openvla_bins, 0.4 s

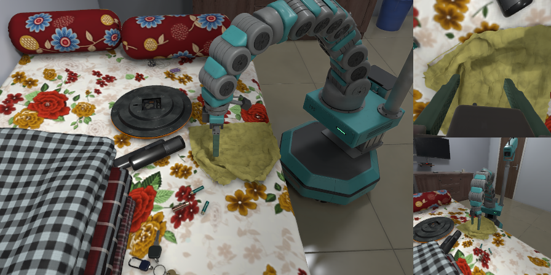R 29 18 993, 1 71 70, 4 -70 71, 69. Camera 771, -1 -71 -70

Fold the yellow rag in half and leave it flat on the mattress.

177 131 80 127 146 145 246
